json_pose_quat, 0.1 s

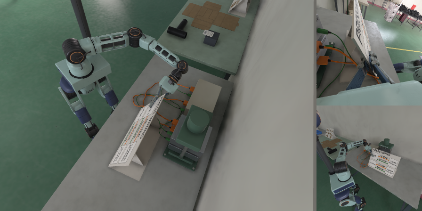R 504 180 167, 8 -87 -49, -79 -36 50, 2. Base. Camera 923 -223 1071, -37 40 -84, 66 74 6
{"arm": {"position": [0.504, 0.180, 0.167], "rotation": [0.437, 0.785, -0.361, 0.253], "gripper": 0.002}, "base": [0.000, 0.000, 0.000]}

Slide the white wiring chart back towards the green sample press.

{"arm": {"position": [0.488, 0.215, 0.165], "rotation": [0.435, 0.785, -0.361, 0.253], "gripper": 0.000}}
